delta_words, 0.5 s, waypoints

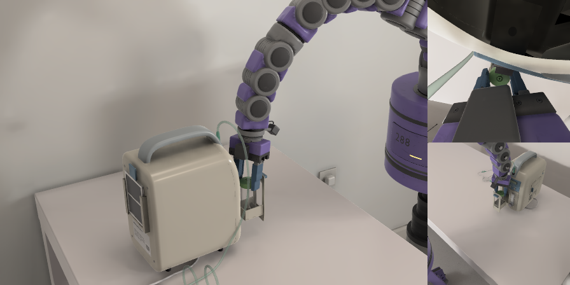R 60 791 1403, -9 99 -11, -81 -1 59, 44. Base. Camera 1708, -1 43 90, 100 3 0

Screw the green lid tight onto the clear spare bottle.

R left 1 down 7 away 1 cw 10 close 10 B500500500
